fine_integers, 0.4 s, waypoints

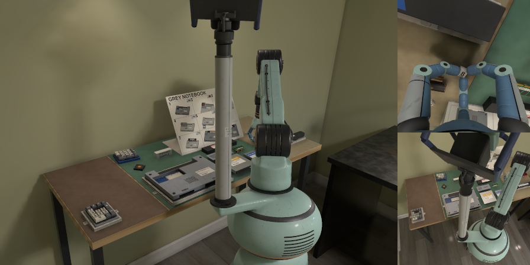R 483 -250 861, 0 0 -100, -10 100 0, 16, tips 0 -16 133, 13 7 134, -15 8 133. Base. Camera -958 622 1617, 86 -32 -39, -33 -94 3
48345,-24958,86146,-1551,31375,-8,1618,0,-1619,13295,1318,735,13380,-1504,789,13332,0,0,0

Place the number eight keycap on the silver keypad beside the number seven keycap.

47748,-19218,90573,1101,30410,-153,99,0,-1368,13150,733,445,12943,-898,500,12990,1,5,0
